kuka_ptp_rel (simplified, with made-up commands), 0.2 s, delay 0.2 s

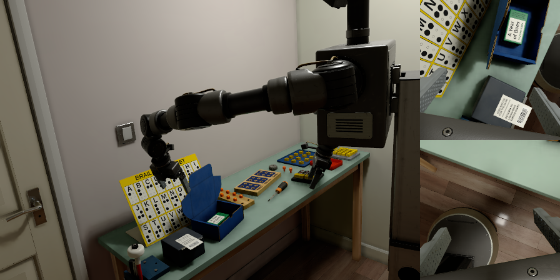R joints 50 45 -146 138 67 -70 -136, 264 -251 139, 36 11 -93, 29 -96 1, 110. L joints 84 17 -105 44 -63 27 -151, 666 196 245, -2 -38 -93, -100 6 0, 110. Torso joints 919. Base. Camera -99 1133 751, 51 -82 -27, -86 -50 -10

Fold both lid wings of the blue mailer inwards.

R: PTP_REL {A1 8.72, A2 4.86, A3 0.07, A4 -0.07, A5 -22.64, A6 4.37, A7 13.88}
L: PTP_REL {A1 0.02, A2 -0.28, A3 -0.46, A4 -0.92, A5 0.02, A6 0.77, A7 -0.44}
SET_torso({t1 -0.9})
